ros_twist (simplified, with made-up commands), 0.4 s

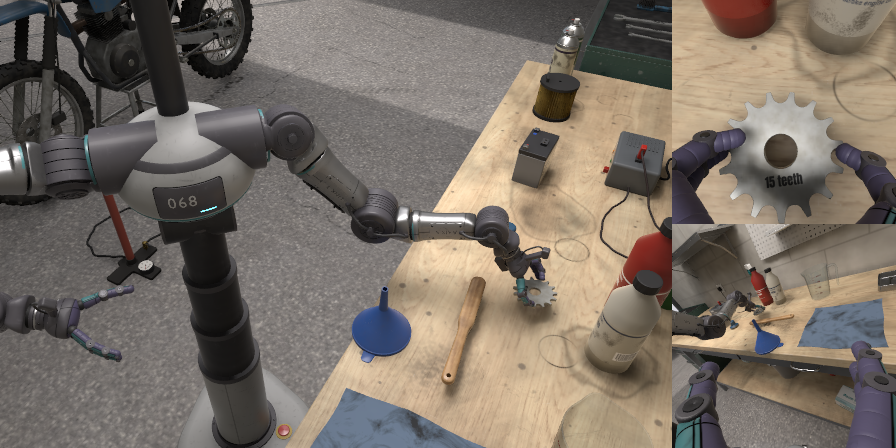R 299 -124 248, 21 96 -21, 92 -26 -29, 83, tips 0 -50 96, 8 49 97, -8 49 97. L 278 611 47, 43 50 -75, 71 -70 -6, 60, tips 0 38 88, 8 -27 85, -8 -40 91. Camera 848 30 866, -71 21 -67, 29 96 0

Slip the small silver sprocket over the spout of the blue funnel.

right_twist: {linear: {x: 0.000, y: 0.000, z: 0.000}, angular: {x: 0.00, y: 0.00, z: 0.00}}
right_gripper: {position: 0.083}
right_thumb: {thumb_x: 0.000, thumb_y: 0.000, thumb_z: 0.000}
right_index: {index_x: 0.000, index_y: 0.000, index_z: 0.000}
right_middle: {middle_x: 0.000, middle_y: 0.000, middle_z: 0.000}
left_twist: {linear: {x: -0.003, y: -0.038, z: 0.060}, angular: {x: -0.01, y: 0.03, z: -0.27}}
left_gripper: {position: 0.045}
left_thumb: {thumb_x: 0.000, thumb_y: 0.000, thumb_z: 0.000}
left_index: {index_x: 0.000, index_y: 0.000, index_z: 0.000}
left_middle: {middle_x: 0.000, middle_y: 0.000, middle_z: 0.000}
